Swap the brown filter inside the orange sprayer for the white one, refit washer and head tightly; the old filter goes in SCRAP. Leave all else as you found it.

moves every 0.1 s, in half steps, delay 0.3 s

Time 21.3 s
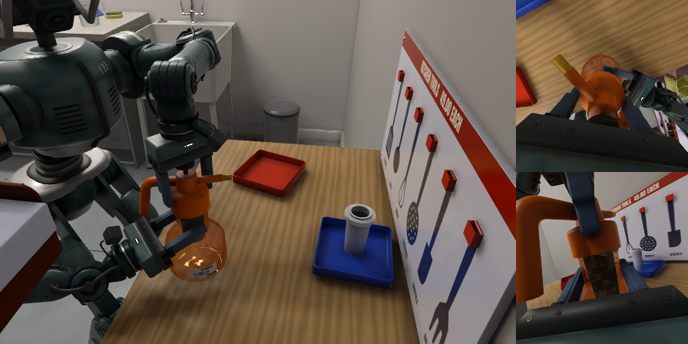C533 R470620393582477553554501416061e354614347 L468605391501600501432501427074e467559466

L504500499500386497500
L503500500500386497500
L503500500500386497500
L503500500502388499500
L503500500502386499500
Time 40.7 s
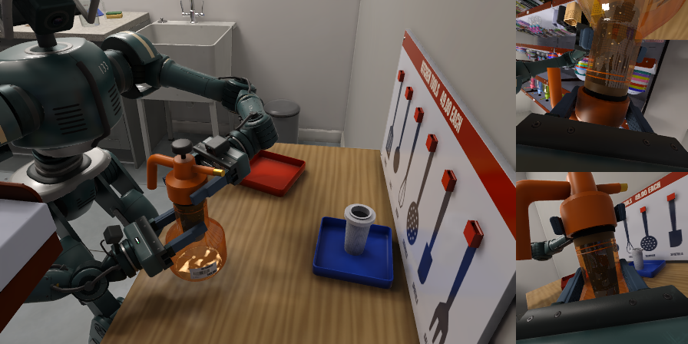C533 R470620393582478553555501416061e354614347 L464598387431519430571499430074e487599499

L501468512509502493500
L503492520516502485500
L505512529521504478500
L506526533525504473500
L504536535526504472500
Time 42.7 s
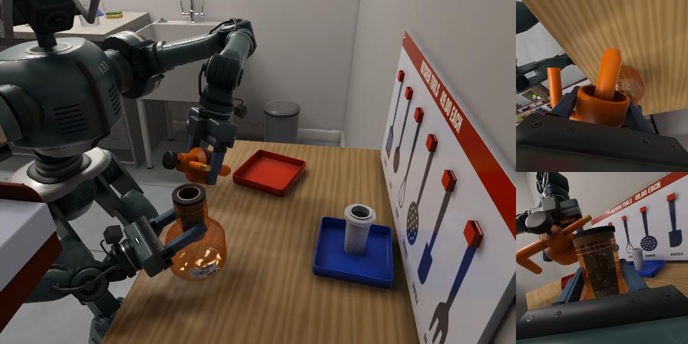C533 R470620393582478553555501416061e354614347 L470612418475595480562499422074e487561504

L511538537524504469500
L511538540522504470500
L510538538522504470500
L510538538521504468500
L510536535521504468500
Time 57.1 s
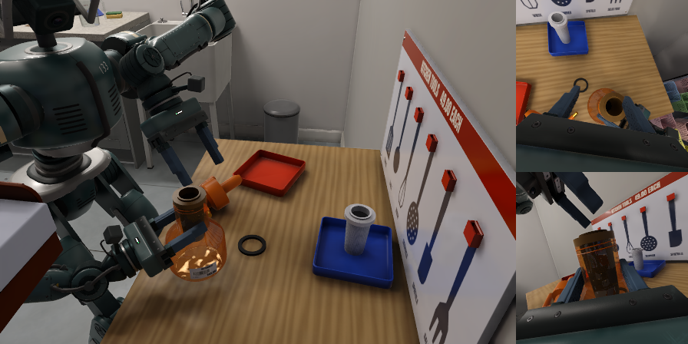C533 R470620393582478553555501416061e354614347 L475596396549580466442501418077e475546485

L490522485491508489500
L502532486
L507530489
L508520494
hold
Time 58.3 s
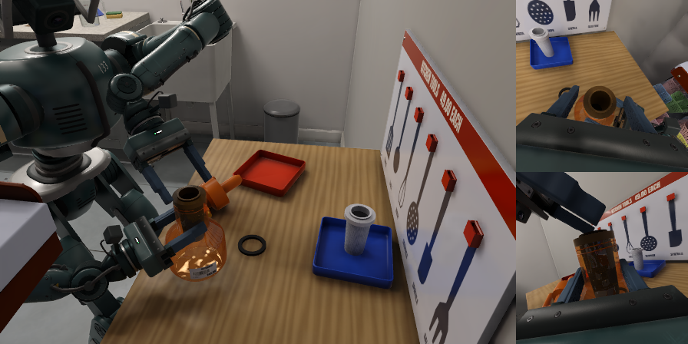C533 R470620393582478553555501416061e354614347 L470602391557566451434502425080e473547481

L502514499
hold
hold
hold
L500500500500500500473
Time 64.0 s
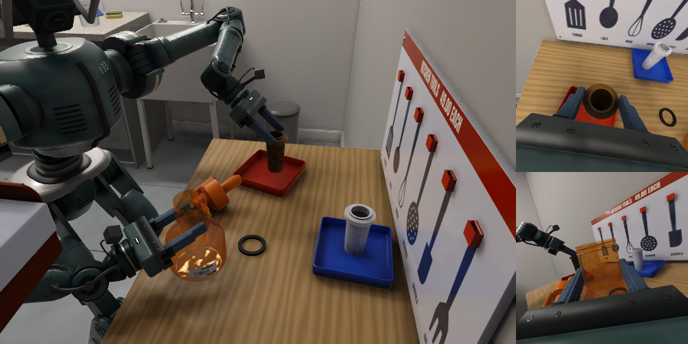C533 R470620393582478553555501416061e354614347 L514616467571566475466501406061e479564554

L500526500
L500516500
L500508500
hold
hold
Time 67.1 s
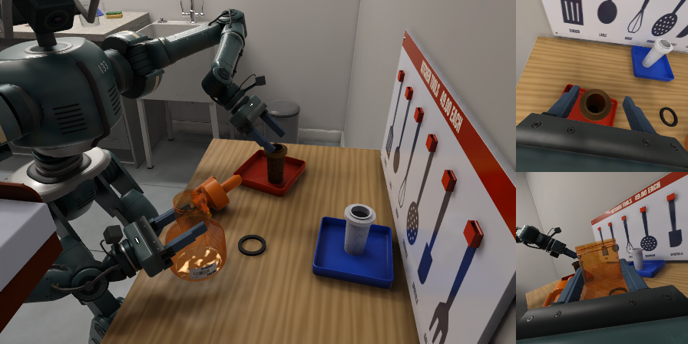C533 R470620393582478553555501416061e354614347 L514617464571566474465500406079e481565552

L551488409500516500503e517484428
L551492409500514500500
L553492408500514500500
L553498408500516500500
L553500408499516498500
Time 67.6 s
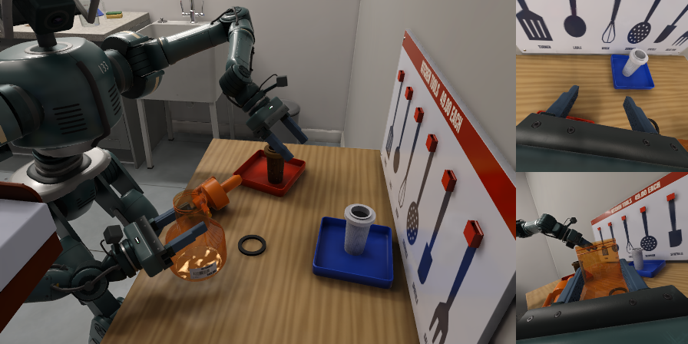C533 R470620393582478553555501416061e354614347 L526612443567566466454501411082e486561537

L553504408500516500500
L552506411500514500500e502514415
L552510411500514500500e497518411
L547514415499514498500
L541520430499512498500
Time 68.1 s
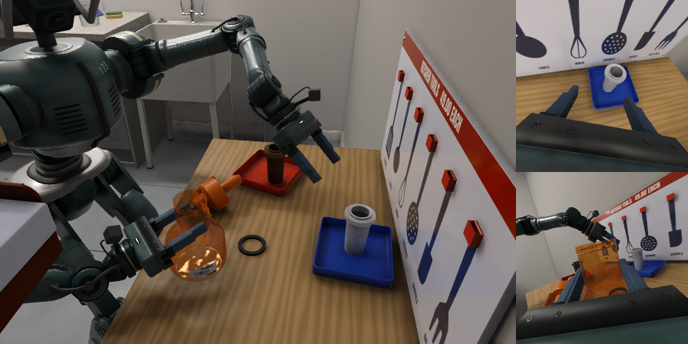C533 R470620393582478553555501416061e354614347 L540611419561567457442501418082e489562517

L532522450499510498503
L517520474
L507514489
L502506496500500500500
L502504499
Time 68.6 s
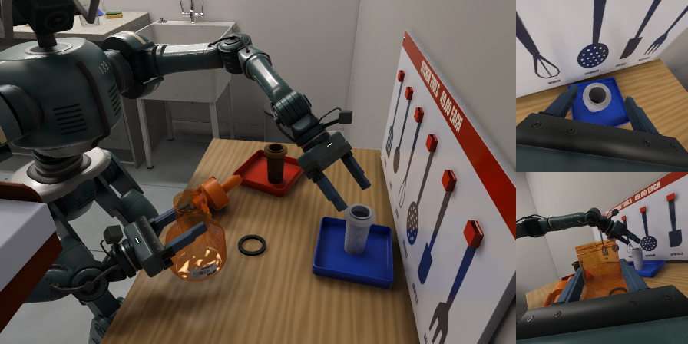C533 R470620393582478553555501416061e354614347 L550615401557566451434500425085e487569496

hold
hold
hold
L510508500500500500497
L519518498
L518528496
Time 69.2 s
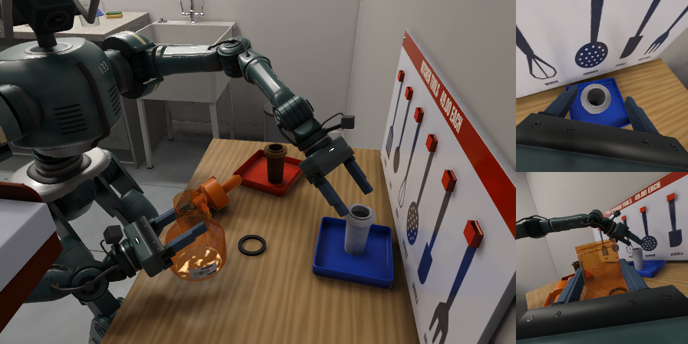C533 R470620393582478553555501416061e354614347 L551617400557566451434501425085e487571494

L513530497
L507526499
L503516500
L500510500
hold
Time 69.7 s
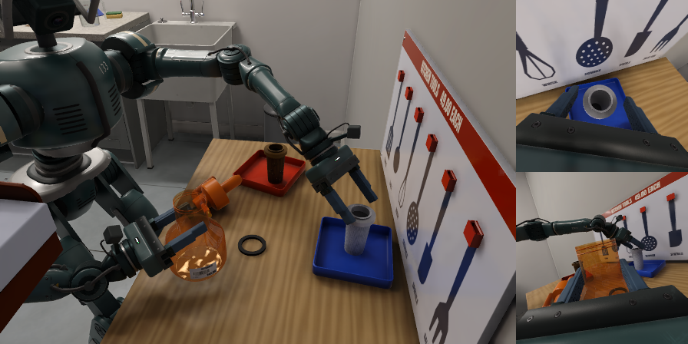C533 R470620393582478553555501416061e354614347 L554622399557566451434500425082e487575492

hold
L500498500500500500473
hold
hold
hold
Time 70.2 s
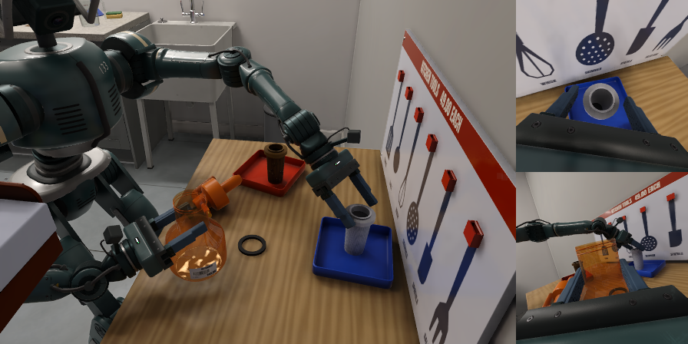C533 R470620393582478553555501416061e354614347 L554624399557566451434501425082e487577491

hold
hold
hold
L500500500500500500490
hold
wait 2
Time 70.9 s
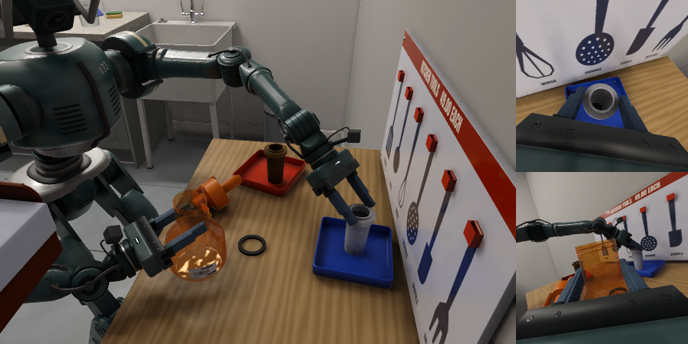C533 R470620393582478553555501416061e354614347 L554624399557566451434501425061e487577491

hold
L500492500
L500482500
L496460501
L487444500
L462434497
L438436492
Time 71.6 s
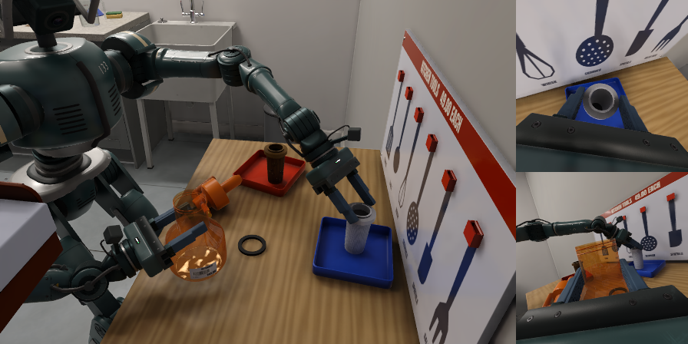C533 R470620393582478553555501416061e354614347 L554622399557566451434501425061e487576491

L419442490502500499500
L406448490
L400452489e489448511
L400452489e485448507
L401454491e483450501
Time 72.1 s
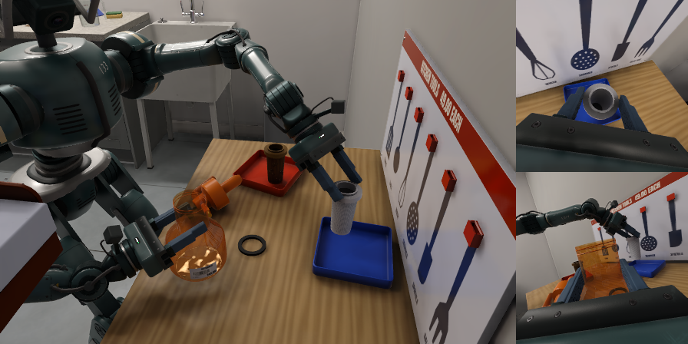C533 R470620393582478553555501416061e354614347 L543607398557566451434501425061e486565496

L400454489e480454498
L400452489e478458492
L402454488e476460488
L402452488e473458485
L403454490e471460482
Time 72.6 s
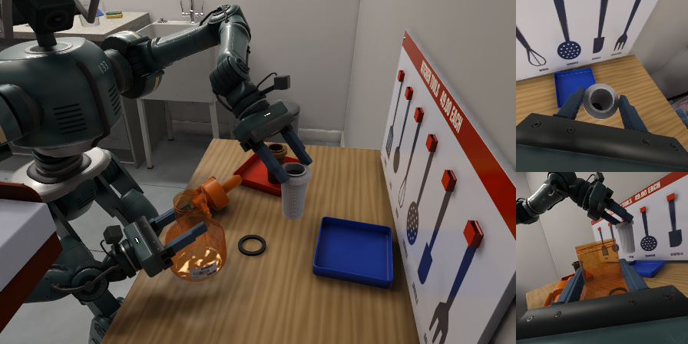C533 R470620393582478553555501416061e354614347 L517594396557566451434501425061e482552497

L401452491e467460480
L400456489e464462477
L405466488e465466474
L411480491e466474473
L434500493e476486478
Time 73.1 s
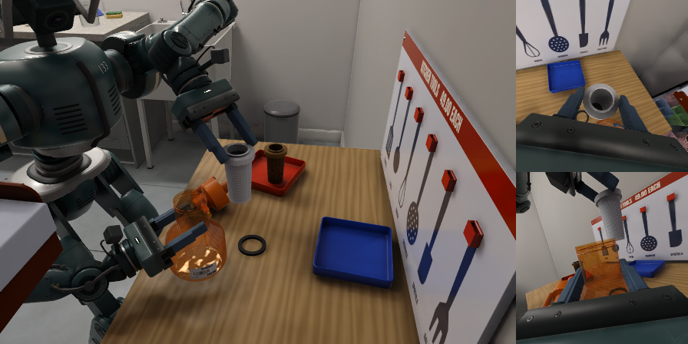C533 R470620393582478553555501416061e354614347 L491582393557566451434501425061e475541493

L456518496e488496484
L482520496
L494516499
L500510500
hold
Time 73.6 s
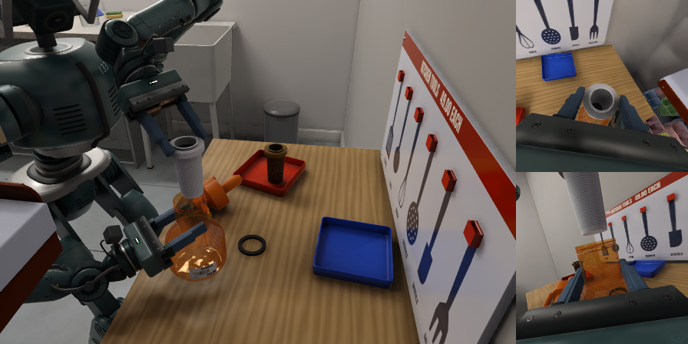C533 R470620393582478553555501416061e354614347 L471579391557566451434501425061e468535487

hold
hold
L500510500
L500522500
L500538500
L500550500
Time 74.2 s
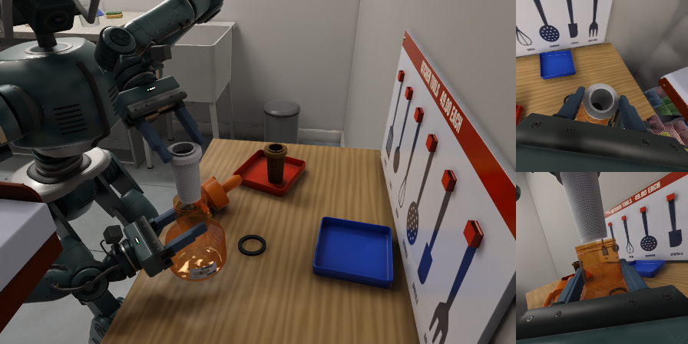C533 R470620393582478553555501416061e354614347 L470581390557566451434501425061e468536486

L500556500
L500556500
L497554500
L498554501e506518488
L500546500e503514490
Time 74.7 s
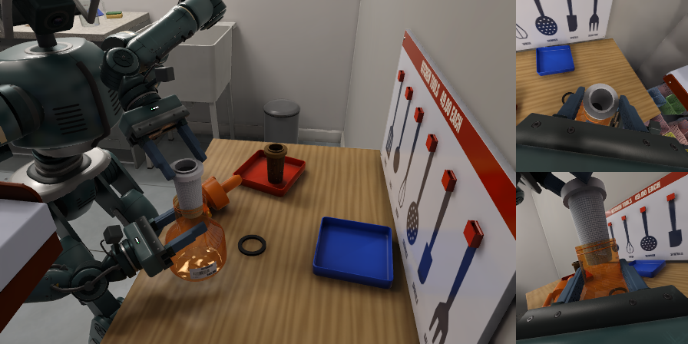C533 R470620393582478553555501416061e354614347 L470591390557566451434502425061e470540484

L500536500e504512492
L500522500e503508495
L500508500
hold
hold
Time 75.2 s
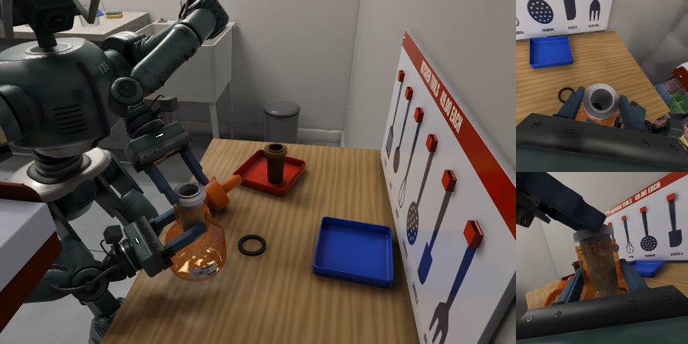C533 R470620393582478553555501416061e354614347 L470604391557566451434502425061e471544481

hold
L500502500
L500504500
hold
hold
hold
L500504500500500500518
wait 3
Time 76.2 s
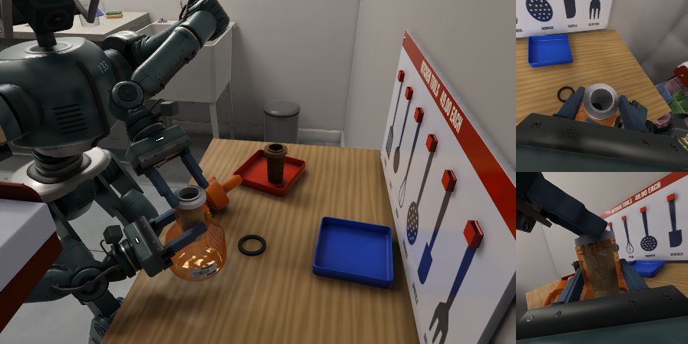C533 R470620393582478553555501416061e354614347 L470605391557566451434501425061e471545480

L500496500
L498484501
L499470506501500502500
L507460509506496508500
L518460514511492514497
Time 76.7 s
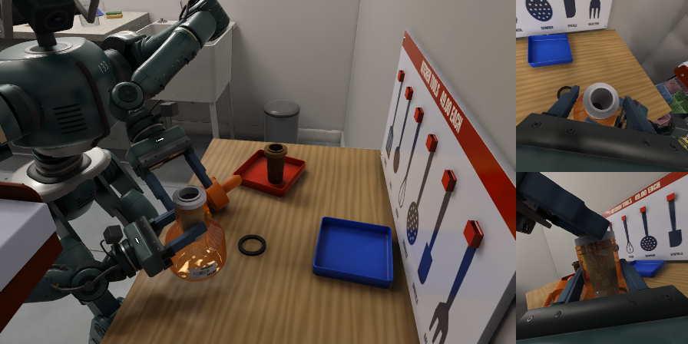C533 R470620393582478553555501416061e354614347 L470605391557566451434501425079e471545480

L528474516516488520500
L538490519518484524500
L543500520521482527500
L543504520519482528500
L542506521518482529500
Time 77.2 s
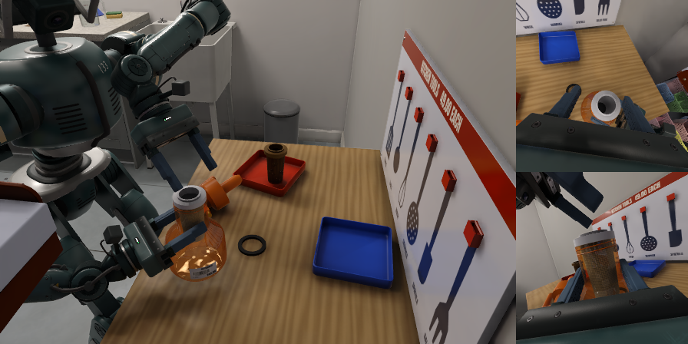C533 R470620393582478553555501416061e354614347 L474597394552576461439501421076e472542484

L540514519518482529497
L540530519518482529497
L538550516516484530500
L535572516514484527500
L532590515513484526500
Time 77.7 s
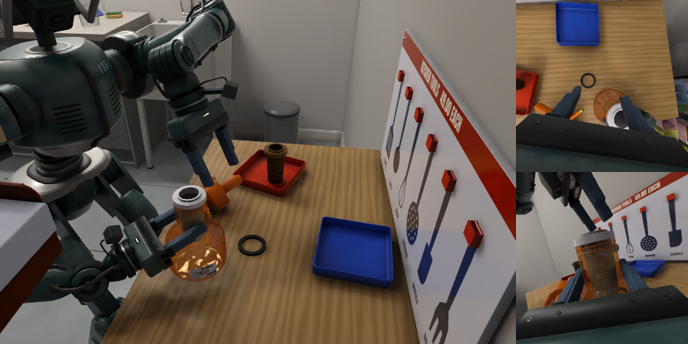C533 R470620393582478553555501416061e354614347 L485599399534592482453500412073e475547484

L528602513510486523500
L527608512507488522500
L522606508506490518500
L518602506505492513500
L511590504503494510500
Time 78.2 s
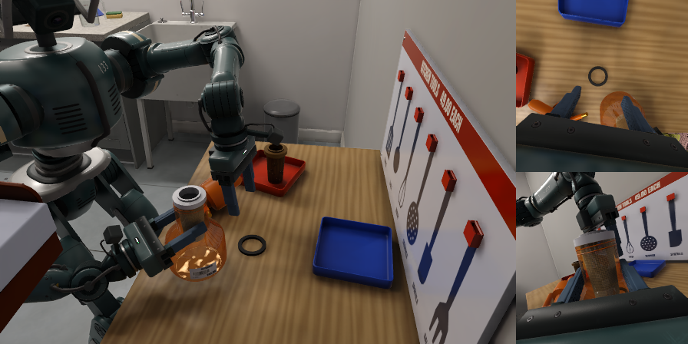C533 R470620393582478553555501416061e354614347 L493620403512599496465501406073e479561480

L507576505
L502550503
L500530500500500500500
L500512497
hold
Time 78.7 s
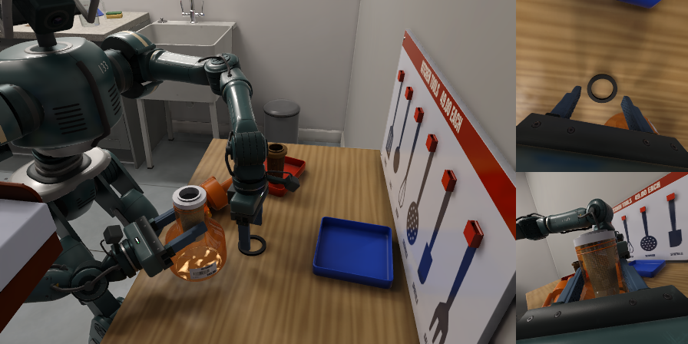C533 R470620393582478553555501416061e354614347 L497644405501600500471501404073e480577477

L500500500
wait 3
L500504500
L500510500
L498516501
L497516500
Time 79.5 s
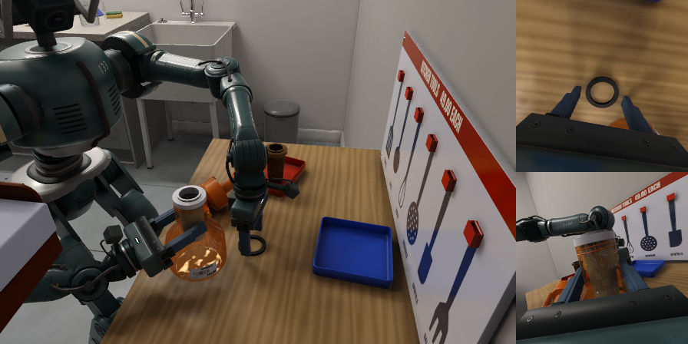C533 R470620393582478553555501416061e354614347 L497647404501600500471500404073e480579477

L500512500
L500508500
hold
hold
L500502500500500500478
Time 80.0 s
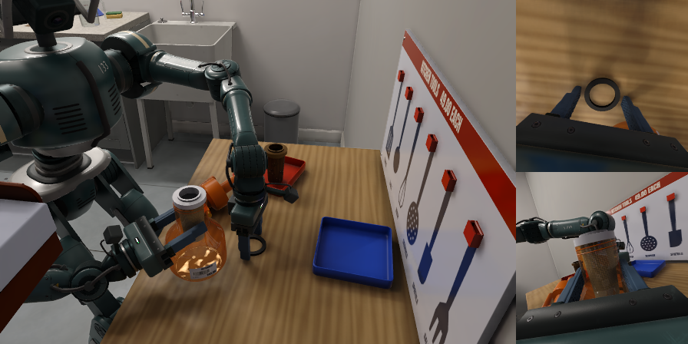C533 R470620393582478553555501416061e354614347 L497650404501600500471500404073e480581476

hold
hold
hold
hold
hold
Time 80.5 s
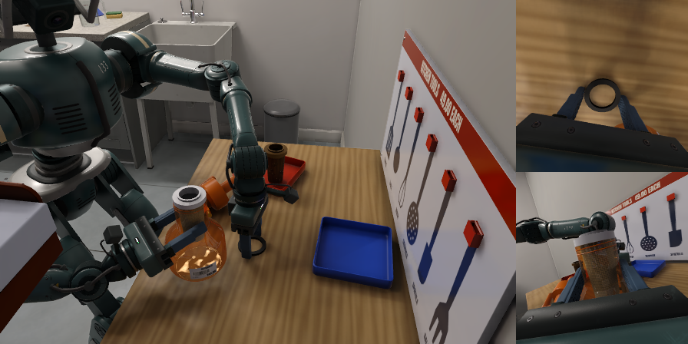C533 R470620393582478553555501416061e354614347 L497650405502600500471501404057e480581476

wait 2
L500496500
L499486498
L499462498
L499440498500498500500
L495418497500496500500
L489404496500496500500
L484396492500494500500
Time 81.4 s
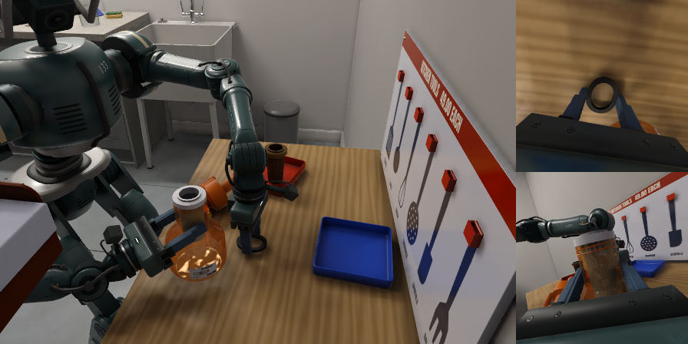C533 R470620393582478553555501416061e354614347 L497647404502600500470501404051e480579477

L477396490500490500500
L472398487500488500500
L469402486500488500500
L468404485501486502500
L461410482501484502500
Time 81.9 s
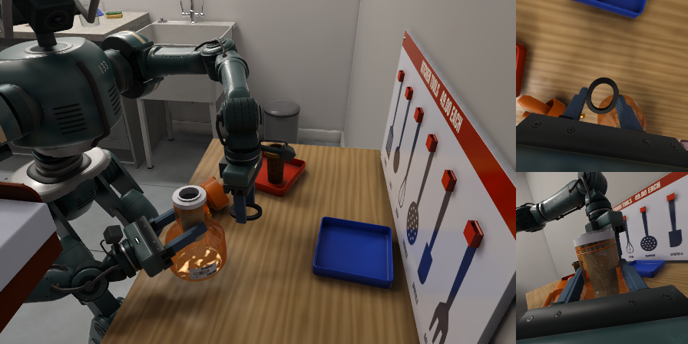C533 R470620393582478553555501416061e354614347 L493622403502600500476500403051e478566477

L449426477500478500500
L437448471500474500500
L430480469500472500500e463478473
L434506471500472500500
L451524480500480500500
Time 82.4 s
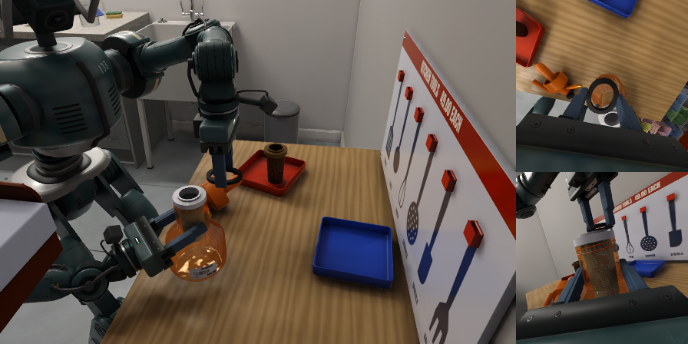C533 R470620393582478553555501416061e354614347 L483598398502600500490500400051e471555472

L472532487500488500500
L489526496
L496514498
L500506500
hold
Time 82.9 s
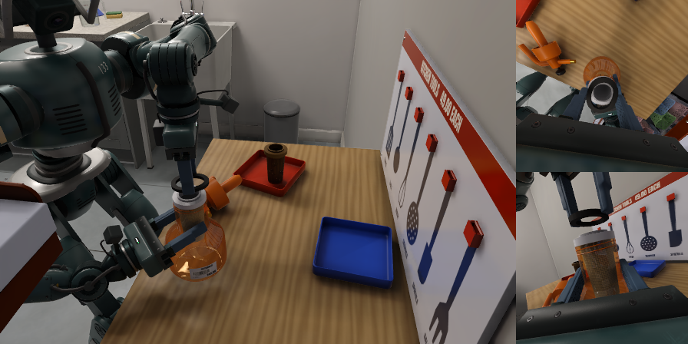C533 R470620393582478553555501416061e354614347 L469599392502600500511500401051e465553466

hold
hold
L502506499
L502510499
L500512500
L500510500500500500507
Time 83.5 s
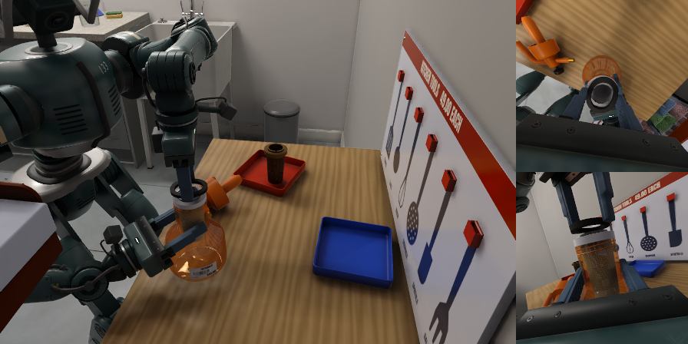C533 R470620393582478553555501416061e354614347 L469601392502600500511500401051e465554466

L500510500
L500510500
L500510500
L502512499
L500512497500500500497
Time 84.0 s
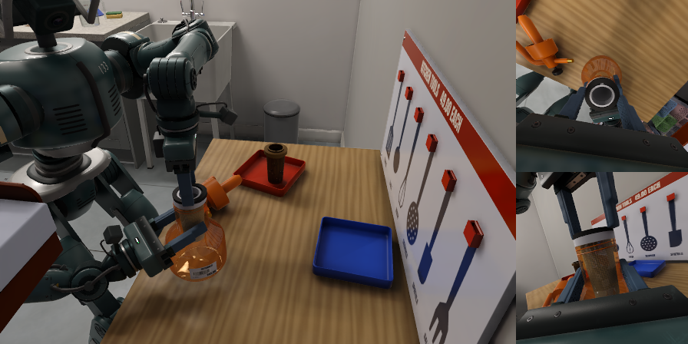C533 R470620393582478553555501416061e354614347 L469604392502600500511500401058e466555466

L499510498500500500509
L499508498
L500504500501500502519
hold
L502500499
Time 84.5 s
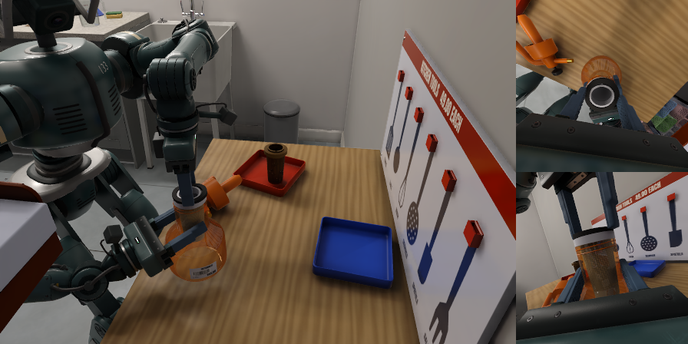C533 R470620394582478553555500416061e354614347 L469604392502600500511500401058e466555466

hold
hold
hold
L500486503499500498497
L500474510498498497500
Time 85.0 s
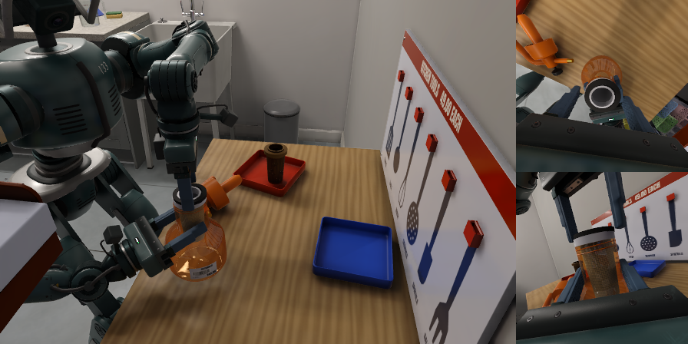C533 R470620393582478553555501416061e354614347 L469604392502600501511501401077e466555466

L503466530500492490500
L506470553502484486506
L509484577502478480500
L509502589503474475506
L510524591505474474500
L509544587506476475504
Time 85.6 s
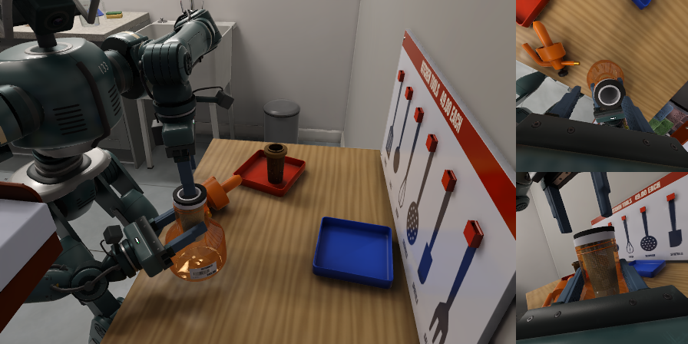C533 R470620393582478553555501416061e354614347 L469599398508600501517499401079e468549472

L509564579507478479500
L506578576508480481504
L505584572506480482500
L504584570506480482503
L504578563508482484500
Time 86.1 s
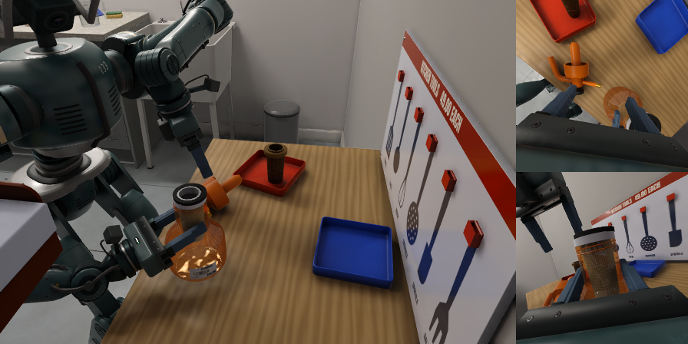C533 R470620393582478553555501416061e354614347 L472606420529595508538497407089e474542488

L502570552507486487500
L501550534505492493500
L502526516503496498500
L501510504
L500504500
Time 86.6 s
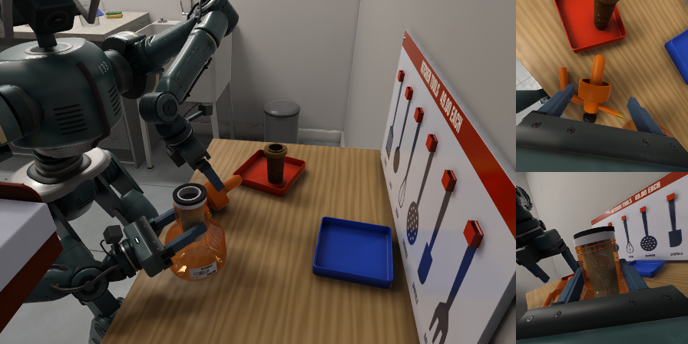C533 R470620393582478553555501416061e354614347 L473627437541589519552495415096e476546489

hold
hold
hold
L501510502
L504522502500500500497
L505538503
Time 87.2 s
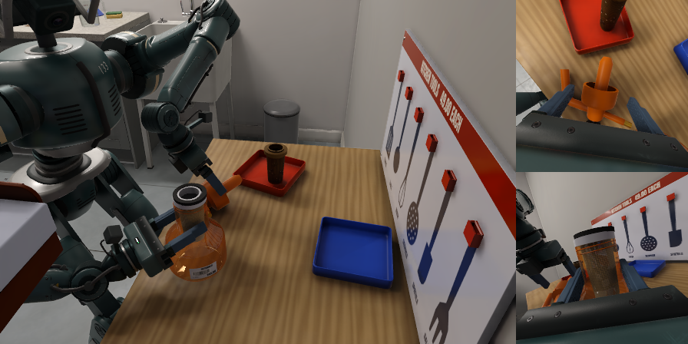C533 R470620393582478553555501416061e354614347 L473631440541589521553496415096e477547488

L508548504
L509546505e504520489
L509538505500498500497
L508526504
L505518503
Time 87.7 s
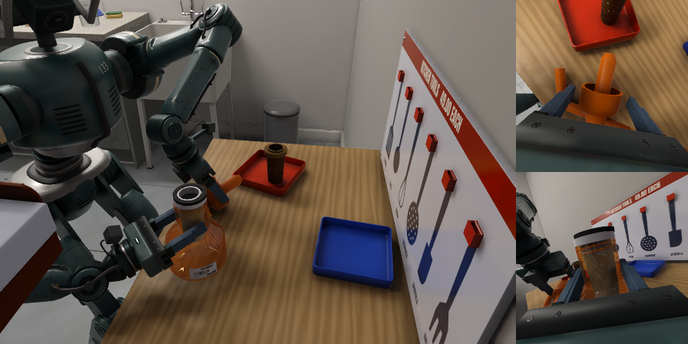C533 R470620393582478553555501416061e354614347 L475639440541589522553496415093e478551487

L501508502
hold
L500500500
L500500500500500500474
hold
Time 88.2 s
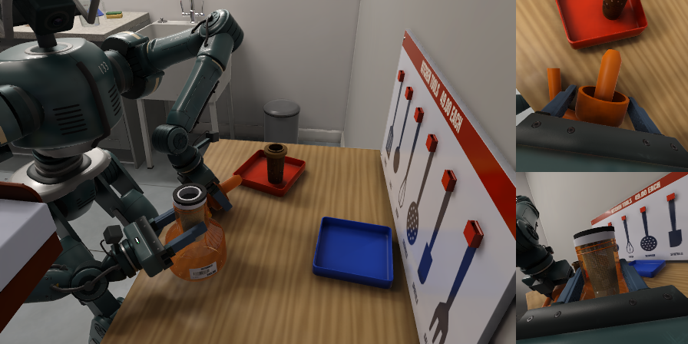C533 R470620393582478553555501416061e354614347 L476645441541588522554496416090e479554486

hold
hold
hold
hold
hold
hold
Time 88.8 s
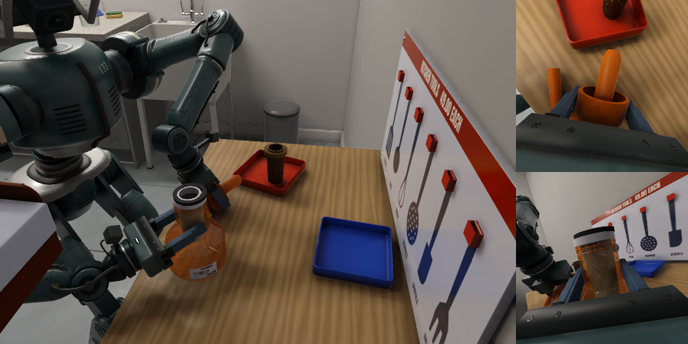C533 R470620393582478553555501416061e354614347 L476645441541588522554496416074e479554486

L500490500
L500478500
L498458494495502504500
L496446488493500511500
L496444478489498519500
L494450469484496525500
L492456463481496530500
L492460463479496532500
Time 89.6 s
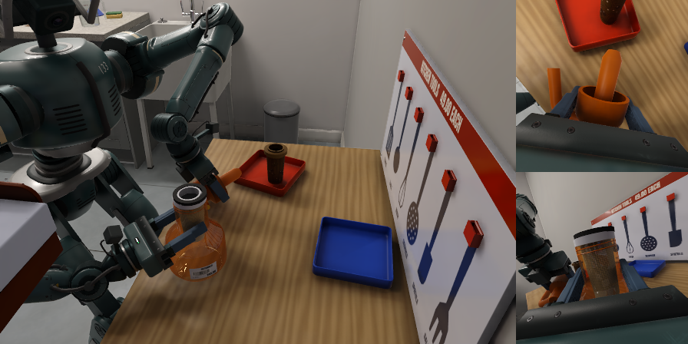C533 R470620393582478553555501416061e354614347 L476637440538590519554495416074e479550490

L490462462479496532500
L489460460479494532500
L488460461479496532500
L489458463478496530500
L490458462478496530500
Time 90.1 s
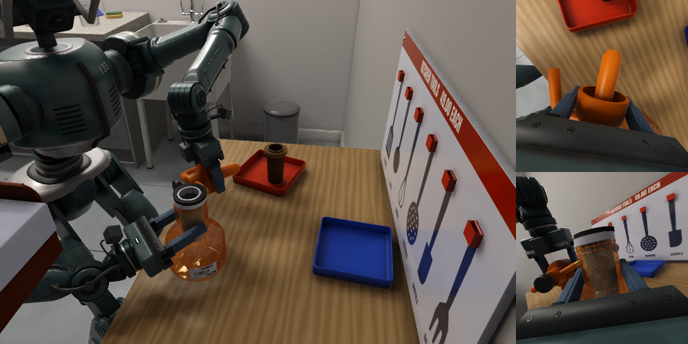C533 R470620393582478553555501416061e354614347 L474625431513599504558496418074e483551499

L490456462476496531500
L490456462476496531500
L490456462478496530500
L492456461478496530500
L492454461476496531500
